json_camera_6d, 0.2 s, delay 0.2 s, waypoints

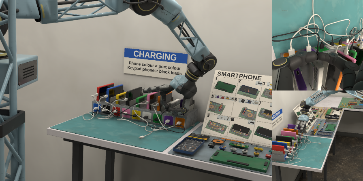R 140 83 1684, -51 77 38, -74 -62 26, 0, tips 0 -13 158, 30 126 156, 0 10 161, -30 124 158. Camera 495, 5 -98 -20
{"arm": {"position": [0.140, 0.083, 1.684], "rotation": [-0.435, 0.153, -0.887, -0.743, -0.618, 0.257], "gripper": 0.000, "thumb": [0.000, -0.013, 0.158], "index": [0.030, 0.126, 0.156], "middle": [0.000, 0.010, 0.161], "ring": [-0.030, 0.124, 0.158]}}

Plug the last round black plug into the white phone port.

{"arm": {"position": [0.140, 0.085, 1.686], "rotation": [-0.437, 0.149, -0.887, -0.742, -0.617, 0.262], "gripper": 0.000, "thumb": [0.000, -0.002, 0.151], "index": [0.030, 0.126, 0.156], "middle": [0.000, -0.009, 0.148], "ring": [-0.030, 0.124, 0.158]}}
